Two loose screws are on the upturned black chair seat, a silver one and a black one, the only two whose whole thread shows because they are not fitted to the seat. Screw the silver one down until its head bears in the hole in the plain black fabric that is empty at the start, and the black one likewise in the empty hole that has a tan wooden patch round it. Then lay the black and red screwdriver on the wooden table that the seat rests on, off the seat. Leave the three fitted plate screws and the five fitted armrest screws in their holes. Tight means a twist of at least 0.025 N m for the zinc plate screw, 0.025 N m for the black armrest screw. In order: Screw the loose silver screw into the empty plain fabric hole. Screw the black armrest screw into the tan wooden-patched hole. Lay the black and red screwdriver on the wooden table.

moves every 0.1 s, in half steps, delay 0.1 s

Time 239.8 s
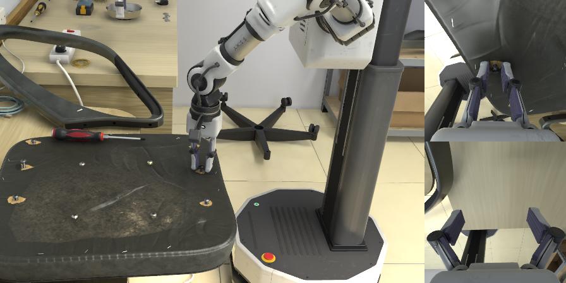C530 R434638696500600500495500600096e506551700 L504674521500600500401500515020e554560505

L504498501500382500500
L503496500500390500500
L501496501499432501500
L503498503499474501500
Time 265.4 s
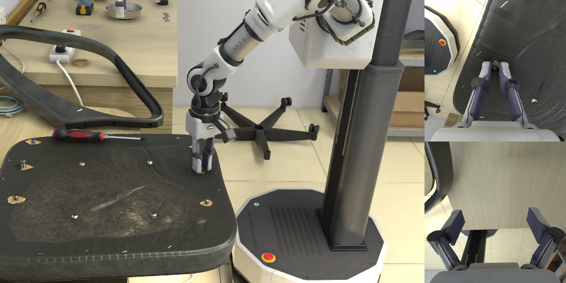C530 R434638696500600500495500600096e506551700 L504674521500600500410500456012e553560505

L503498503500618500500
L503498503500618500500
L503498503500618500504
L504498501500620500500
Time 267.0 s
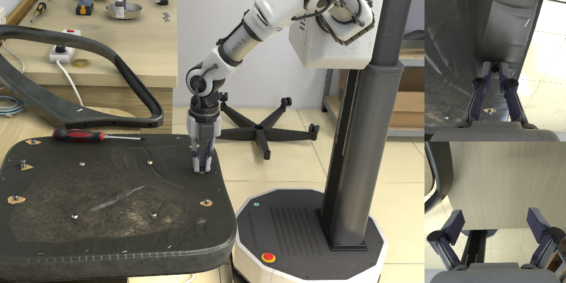C530 R433638696500600500495500600096e506551700 L504674522500600500600500505012e553560505

L503498500499618499500
L503498500499618501500
L503498500499618501500
L503498500500620500500
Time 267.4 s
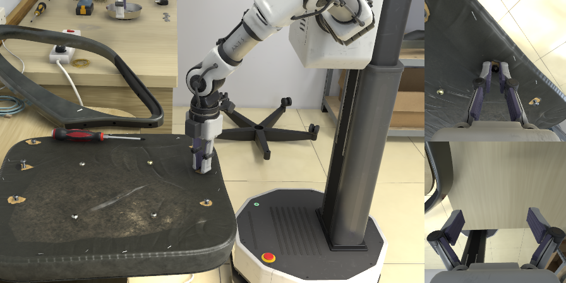C530 R434638696500600500495500600096e506551700 L504674522500600500568500426012e553560505

L503498500500618500500
L503498500499610501500
L503498500499570501500
hold
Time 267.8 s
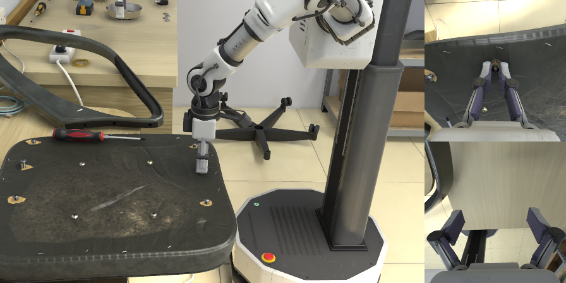C530 R434638696500600500495500600096e506551700 L504675522500600500488500401012e553560505

hold
hold
L501498501499450499510
L501498501500402500508
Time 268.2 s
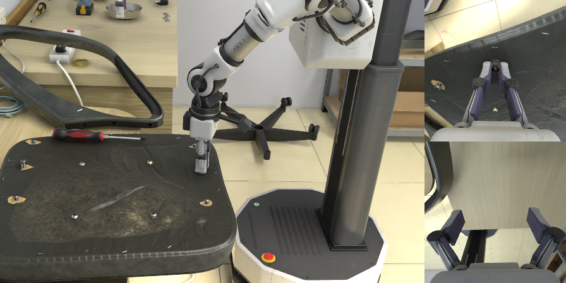C530 R434638696500600500495500600096e506551700 L504675522500600500477500403012e553560505

L503498503500384500500
L504496501500382500500
L504496501500384500500
L503498503500382500500
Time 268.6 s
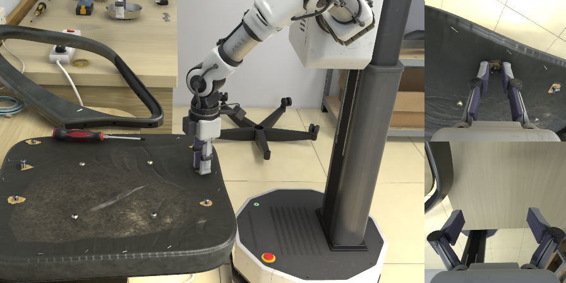C530 R434638696500600500495500600096e506551700 L504675521501600500553500415020e553560505

L503498503500382500500
L501498501500382500500
L501498501500380500500
L503498503500382500500
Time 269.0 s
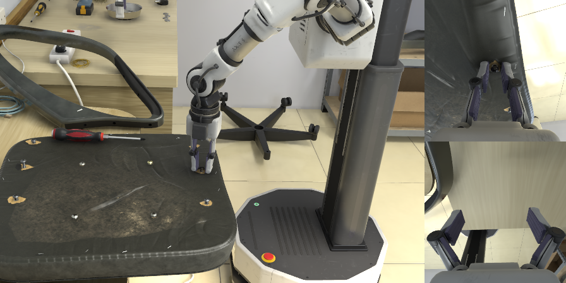C530 R434638696500600500495500600096e506551700 L504675521500600500599500488020e553560505

L504498501500384500500
L504498501500382500500
L503498503500380500500
L503496503500382500500
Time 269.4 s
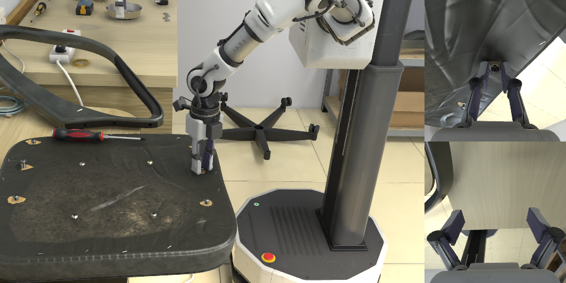C530 R434638696500600500495500600096e506551700 L504675521500600501572499570020e553561505

L501496501500384500500
L501498501500382500500
L504498501500382500500
L504498501500382500500
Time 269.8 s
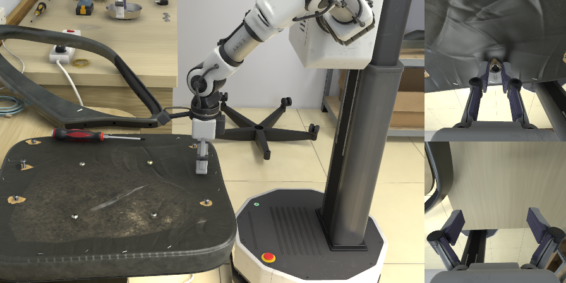C530 R434638696500600500495500600096e506551700 L504675522500600500492500600020e553560505

L501498501500382500500
L501498501500382500500
L503498503501382501500
L504498501501382501500
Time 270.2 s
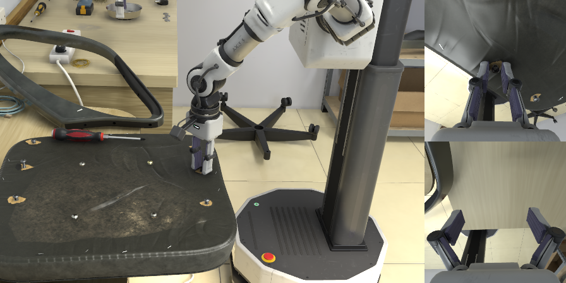C530 R434638696500600500495500600096e506551700 L504675521500600500418500557020e553560505

L503496500500384500500
L501496501500382500500
L503498503500382500500
L503498503500390500500
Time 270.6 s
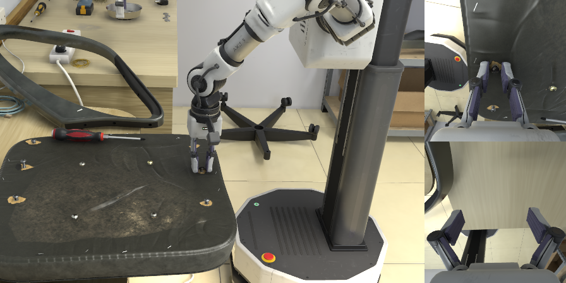C530 R434638696500600500495500600096e506551700 L504674521500600500404500472020e553560505

L504498501500430500500
L503498500500476500500
hold
L503498503499500501500
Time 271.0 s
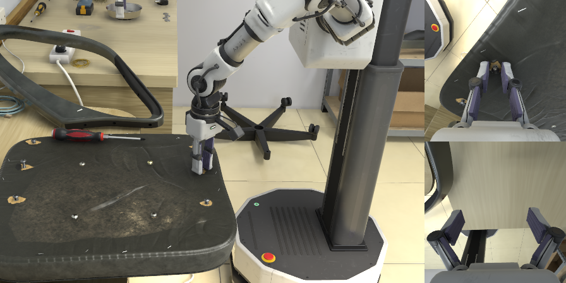C530 R434638696500600500495500600096e506551700 L504675521500600500431500427020e553560505

hold
hold
L501496501500550500487
L501496501500598500500
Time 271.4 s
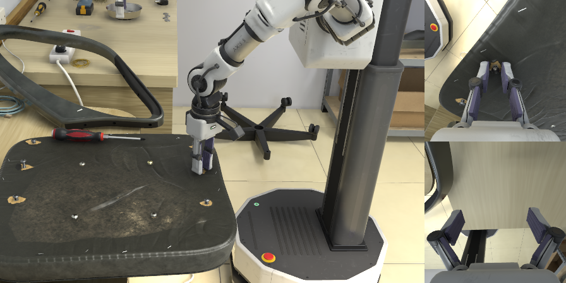C530 R434638696500600500495500600096e506551700 L504675522499600500431499427020e553560505

L501498501500616500500
L504498501500618500500
L504498501500620500500
L504498501499620499500
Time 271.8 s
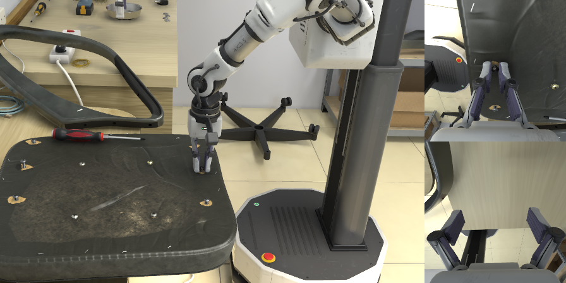C530 R434638696500600500495500600096e506551700 L504675521499600500400499498012e554561504

L503498503499618499504
L503498503500618500500
L504498501500616500500
L504498501500616500500
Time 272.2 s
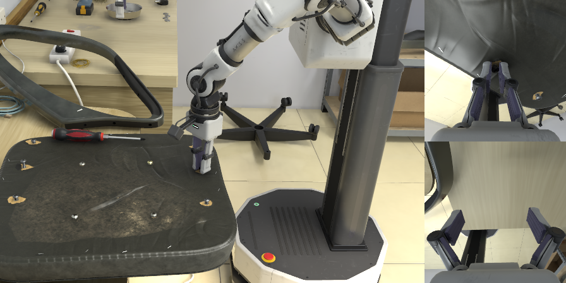C530 R434638696500600500495500600096e506551700 L504675521500600501436499577012e553560505

L504498501500618500500
L504498501499618501500
L504498501499616501500
L504498501499618499500
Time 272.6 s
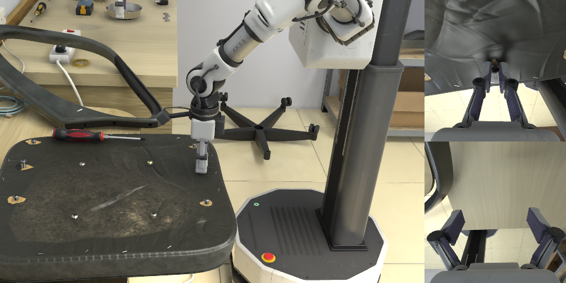C530 R434638696500600500495500600096e506551700 L504675522500600501519499598012e553561505

L504498501499618499500
L504498501499620501500
L504498501499620501500
L504498501499618499500
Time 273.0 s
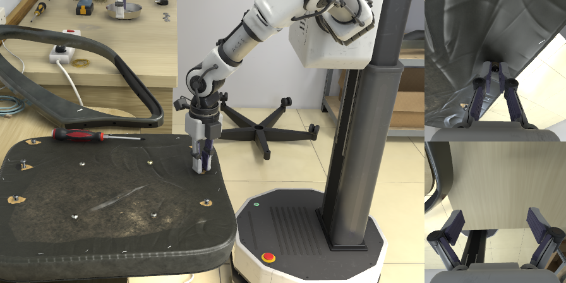C530 R433638696500600500495500600096e506551700 L504675522500600501588499548012e553560505

L504498501499618499500
L504498501500618500500
L504498501500620500500
L504498501500618500500
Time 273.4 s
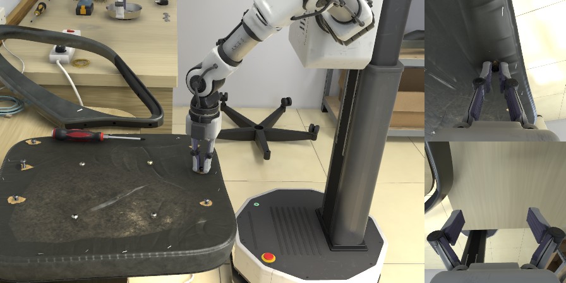C530 R433638696500600500495500600096e506551700 L504675522501600500593500462012e553560505

L504498501500618500500
L503498500500618500500
L503498500499618501500
L503498500499612501500
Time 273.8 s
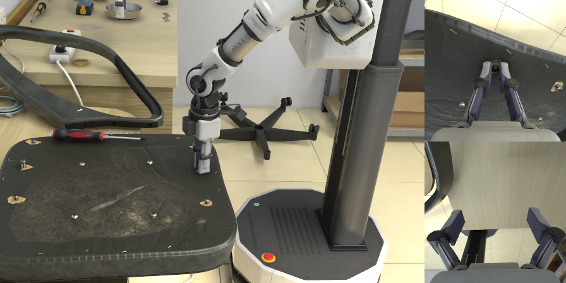C530 R434638696500600500495500600096e506551700 L504675522500600500530500404012e553560505

L503498500500568500500
L504498501500526500500
hold
hold
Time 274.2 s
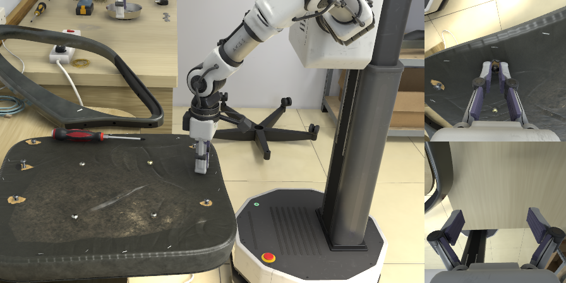C530 R434638696500600500495500600096e506551700 L504675522500600500477500403012e553560505

L504498501499450499510
L504498501499400499508
L501498501500382500500
L501496501500380500500
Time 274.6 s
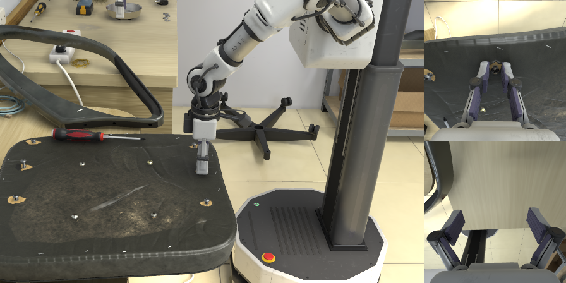C530 R434638696500600500495500600096e506551700 L504675522500600499511499401022e553560505

L501496501500382500500
L503498503500380500500
L503498503500380500500
L503498503500384500500
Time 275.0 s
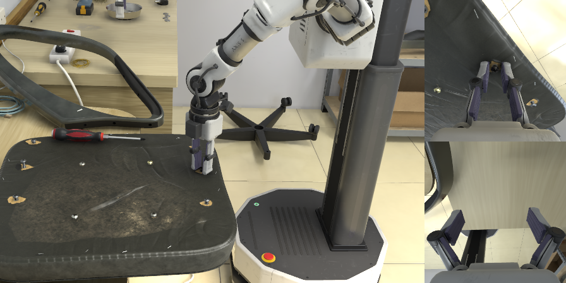C530 R434638696500600500495500600096e506551700 L504675521501600500585499447020e552560505

L501498501500382500500
L501498501500382500500
L504496501500382500500
L504496501500382500500
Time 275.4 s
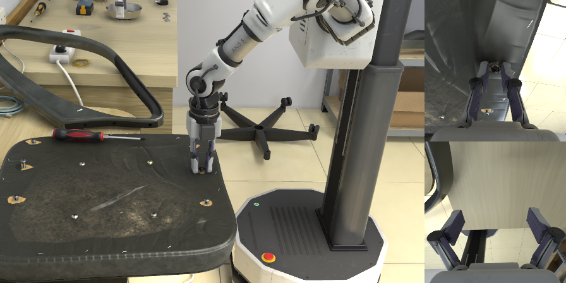C530 R434638696500600500495500600096e506551700 L504675522501600501595499532020e552560505

L503498503500382500500
L503498503499382499500
L501498501499382499500
L501498501500382500500
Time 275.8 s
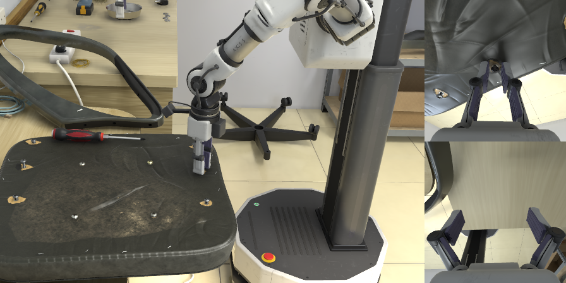C530 R434638696500600500495500600096e506551700 L504675522500600501535499594020e553560505

L504498501501380501500
L504498501500382500500
L503498503500382500500
L501498501500382500500
